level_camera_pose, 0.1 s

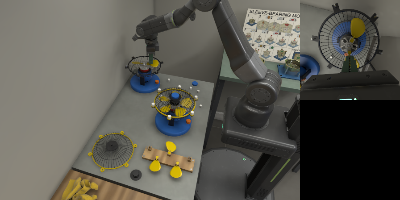R -6 694 1046, -1 100 0, 2 0 100, 2. Base. Camera 862, -1 69 72, 100 2 0
R498673512499600500502500600002 B500500500

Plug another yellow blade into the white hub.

R498675512500600500502500600000
